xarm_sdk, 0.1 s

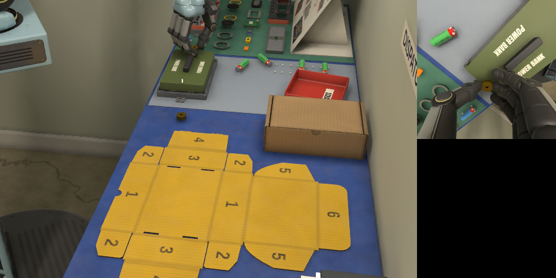R 617 81 888, 0 0 -100, -99 -15 0, 20, tips 0 -21 175, 30 19 177, 0 22 178, -30 20 177. Base. Camera 14 -1348 1610, 34 75 -57, 91 -41 0
arm.set_servo_cartesian([617.3, 80.7, 887.7, 179.9, 0.3, -81.1])
arm.set_gripper_position(110)
arm.move_thumb(0.0, -21.4, 175.1)
arm.move_index(30.3, 18.9, 177.2)
arm.move_middle(0.0, 21.7, 178.3)
arm.move_ring(-30.3, 20.2, 176.8)
base.move(0.0, 0.0, 0.0)

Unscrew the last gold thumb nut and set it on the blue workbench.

arm.set_servo_cartesian([617.4, 80.9, 888.5, 179.9, 0.3, -54.6])
arm.set_gripper_position(26)
arm.move_thumb(0.0, -10.3, 171.0)
arm.move_index(30.3, 15.7, 176.0)
arm.move_middle(0.0, 12.7, 175.3)
arm.move_ring(-30.3, 16.2, 175.6)
base.move(0.2, 0.0, 0.0)
